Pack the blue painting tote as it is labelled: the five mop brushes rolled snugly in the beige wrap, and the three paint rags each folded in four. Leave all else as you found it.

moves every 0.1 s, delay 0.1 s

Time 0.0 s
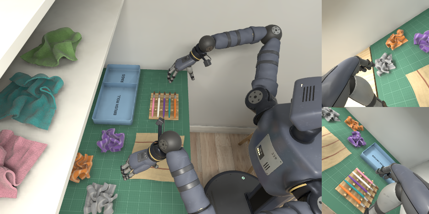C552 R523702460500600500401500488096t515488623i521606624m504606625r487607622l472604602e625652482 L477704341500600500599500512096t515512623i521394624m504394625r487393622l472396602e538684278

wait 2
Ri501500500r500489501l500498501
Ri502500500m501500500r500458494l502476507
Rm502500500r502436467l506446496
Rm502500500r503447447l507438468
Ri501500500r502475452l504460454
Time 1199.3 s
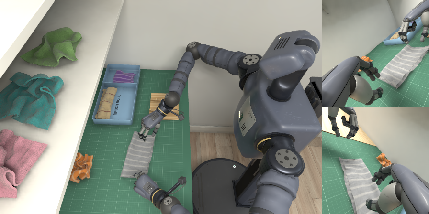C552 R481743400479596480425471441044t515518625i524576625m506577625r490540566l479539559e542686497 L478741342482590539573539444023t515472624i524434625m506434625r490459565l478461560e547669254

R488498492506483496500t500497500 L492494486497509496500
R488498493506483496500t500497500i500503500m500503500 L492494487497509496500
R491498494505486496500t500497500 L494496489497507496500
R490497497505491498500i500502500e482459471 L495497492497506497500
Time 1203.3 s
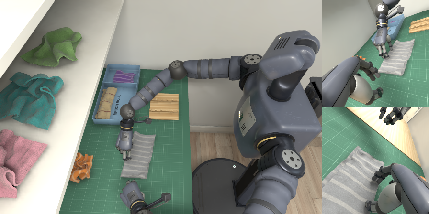C552 R458757386500600500484500401050t515515625i524579625m506580625r490540566l479539559e517684457 L472736330502595532559524423023t515472624i524434625m506434625r490459565l478461560e540657259

R500501501
R501503501
R501505500
R501505500e500500499
R501504500e500499499
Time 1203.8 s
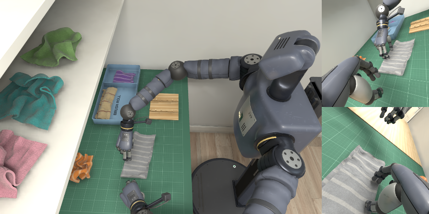C552 R458758386500600499484500401049t515515625i524579625m506579625r490540566l479539559e517685457 L472736330502595532559524423023t515472624i524434625m506434625r490459565l478461560e540657259

R502505500
hold
hold
Rm500501501
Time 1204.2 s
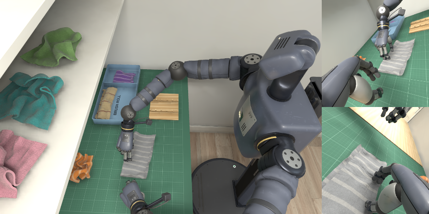C552 R458759386500600499484499401049t515515625i524579625m506579625r490540566l479539559e517685457 L472736330502595532559524423023t515472624i524434625m506434625r490459565l478461560e540657259

hold
Rt500504500i500496500m500497501
Rt500512500i500488500m500489500
Rt500512500i500488500m500488500
Rt500512500i500488500m500488500
Rt500503499i500499500m500499500
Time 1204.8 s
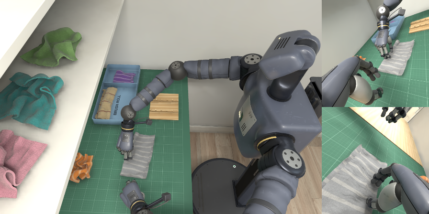C552 R458759387500600500484500401030t515523625i524568625m506569625r490540566l479539559e517685457 L472736330502595532559524423023t515472624i524434625m506434625r490459565l478461560e540657259

Rt500508498i499496499m500497499r500500498l500501499
Rt501513497i499494499m500494498r500500497l501500497
Rt501514497i499492498m500493498
Rr500500497l501501497
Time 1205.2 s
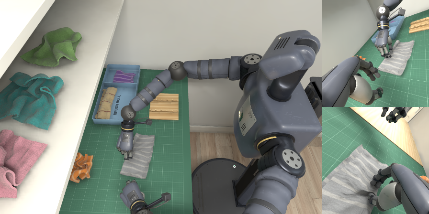C552 R458760386500600500484500401014t516534623i523562625m506563624r490540564l479539557e517685457 L472736330502595532559524423023t515472624i524434625m506434625r490459565l478461560e540657259

Rt500505498i500496499m500496499r500500497l501500497
Rt500503499
Ri500498500r500500497l500500498
Rt500502500i500498500m500498500l500500498
Rr500501497
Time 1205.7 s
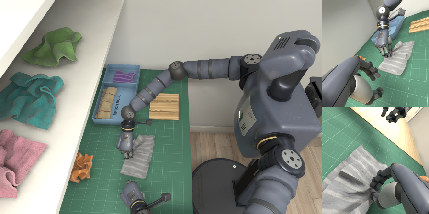C552 R458760386500600500484500401002t516541621i523557624m506558623r490540560l479539554e517685457 L472736330502595532559524423023t515472624i524434625m506434625r490459565l478461560e540657259

Rt500500501r500501497l500501498
Rt500499501i500499500
Rt500498501r500501498
Rt500497501i500500501m500500501r499502500l500501500
Rt500501500i500499500m500499500l500501501
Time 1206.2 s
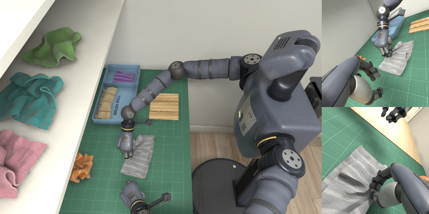C552 R458760386500600500484500401002t516540622i523557624m506558623r490541557l479540551e517685457 L472736330502595532559524423023t515472624i524434625m506434625r490459565l478461560e540657259

Rt500506498i500497499m500497499
Rt500507498i500496499m500496499r500501499
Rl500500499
hold
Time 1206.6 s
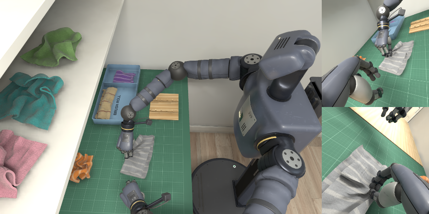C552 R458760386500600500484500401000t516541622i523556624m506556623r490543557l478541552e517685457 L472736330502595532559524423023t515472624i524434625m506434625r490459565l478461560e540657259

Rt501506498i499496499m500497499
Rr500500499
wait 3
R500498500m499497499
R500494500
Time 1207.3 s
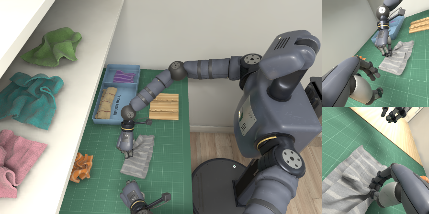C552 R458760386500600500484500401000t516541622i523555625m507555623r490543556l478541551e517685457 L472736330502595532559524423023t515472624i524434625m506434625r490459565l478461560e540657259

R500492500i499496498
R500492500
R501491500i499496499
R502490500
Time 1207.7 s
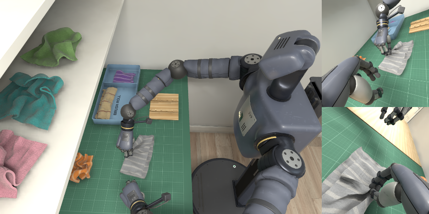C552 R458757386500600500484500401000t516542622i523555624m506554623r490543556l478541551e517683458 L472736330502595532559524423023t515472624i524434625m506434625r490459565l478461560e540657259

R502489500
R502489500t501506498
R503489499
R503489500
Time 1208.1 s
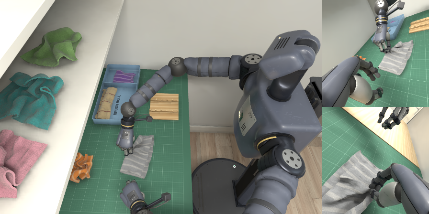C552 R459752386500600500484500401000t516542622i523554625m506553623r490543556l478541551e517681460 L472736330502595532559524423023t515472624i524434625m506434625r490459565l478461560e540657259

R503489500
R502490500e499490503
R501494500
hold
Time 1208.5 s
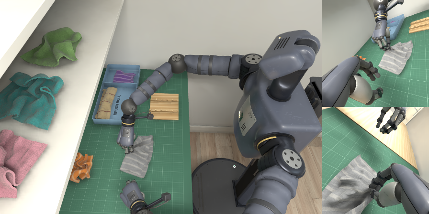C552 R460748386500600500484500401000t516542622i523554625m506553623r490543556l478541551e517677462 L472736330502595532559524423023t515472624i524434625m506434625r490459565l478461560e540657259

hold
R499504500499499500500
R498508500499497500500
R497510500500496500500
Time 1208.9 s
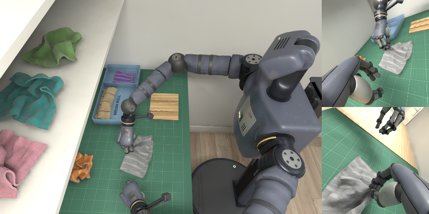C552 R460748386500600499485499401000t516542622i523554625m506553623r490543556l478541551e517677461 L472736330502595532559524423023t515472624i524434625m506434625r490459565l478461560e540657259

R497510500501496500500
R497509500500496500500
R497509500500496500500
R498509501500496500500
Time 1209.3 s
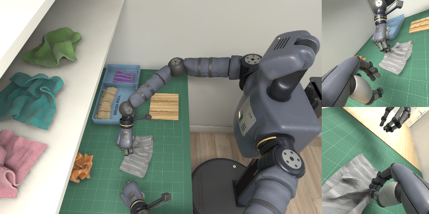C552 R459752386500600499491499400000t516542622i523554625m506553623r490543556l478541551e517681458 L472736330502595532559524423023t515472624i524434625m506434625r490459565l478461560e540657259

R498509500500497500500
R498508501
R499506500
R499505500
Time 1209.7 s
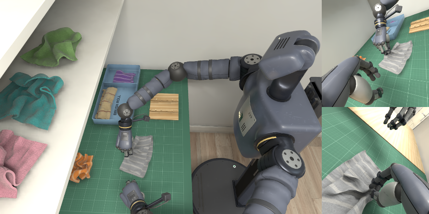C552 R458756387501600499495499400000t516542622i523554625m506553623r490543556l478541551e517685455 L472736330502595532559524423023t515472624i524434625m506434625r490459565l478461560e540657259

R499506500
R499506500
R500506500
hold
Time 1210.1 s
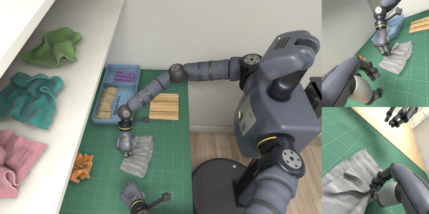C552 R457758386500600499495499400000t516542622i523554625m506554623r490543556l478541551e517686453 L472736330502595532559524423023t515472624i524434625m506434625r490459565l478461560e540657259

Rm500498499
R500502501
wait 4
Rt501504499m500498500
R501502500501501500500t500502500i500499499m500500501r500499502l501500501
Rt500495501i501504500m500505501r500499504l501499503
